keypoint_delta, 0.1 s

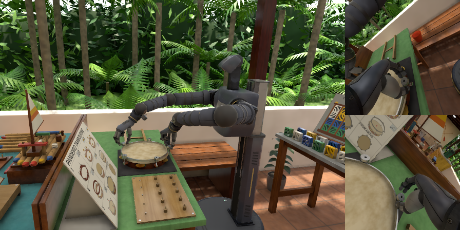R -267 512 1245, -5 100 -3, -87 -5 -49, 32, tips 15 23 125, 24 70 125, 6 70 125, -10 40 66, -21 39 60. L 4 512 1227, -3 100 4, 49 5 -87, 31, tips 15 -24 125, 24 -70 125, 6 -70 126, -10 -40 66, -21 -39 59. Base. Camera 581, 1 26 97, 100 -4 0

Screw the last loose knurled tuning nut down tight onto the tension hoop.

R500499504479499488520502512t500513500i500488500m500488500r500500499l500500500 L499499501486499524513502475t500487500i500512500m500513500r500500500l499500500 B500500500
